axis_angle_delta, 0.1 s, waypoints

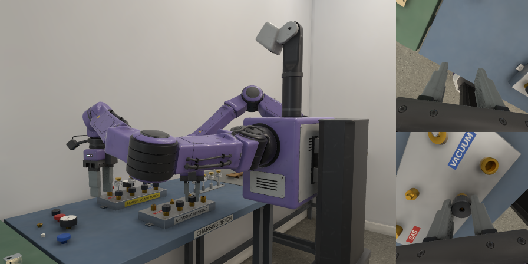R 435 49 67, 0 0 -100, -73 -69 0, 31. L 421 456 182, 0 -1 -100, 38 -92 1, 45. Base. Camera -340 908 405, 65 -75 -6, -76 -65 0

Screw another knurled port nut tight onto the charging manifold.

right position: 0.0 0.0 0.1; rotation: 0.00 0.00 -1.00 35.0; gripper: 0.0
left position: 0.0 0.0 0.0
